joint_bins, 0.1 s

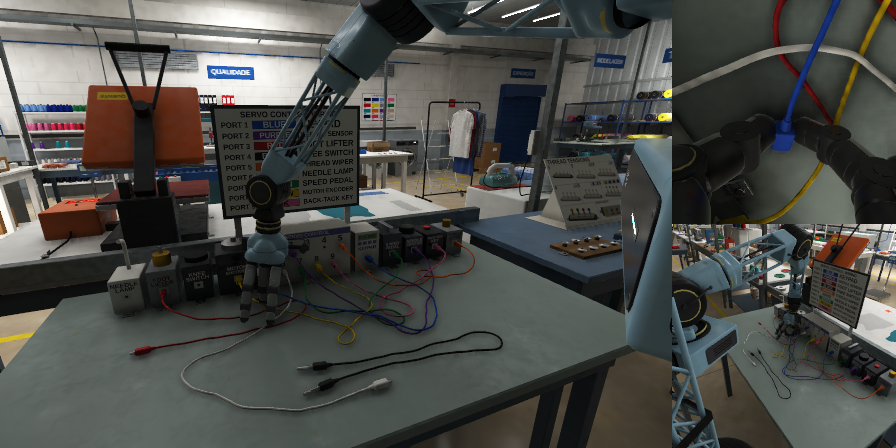R joints 22 71 26 83 -42 31 -105, 815 -51 26, 7 6 -100, -61 79 0, 9, tips 0 -17 175, 30 100 175, 0 15 178, -30 98 176. Torso joints 714. Camera 196 412 451, 61 -73 -30, -77 -64 -1

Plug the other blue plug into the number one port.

125 130 128 122 130 139 127 0 128 128 128 128 128 128 128 128 128 128 128 128 128
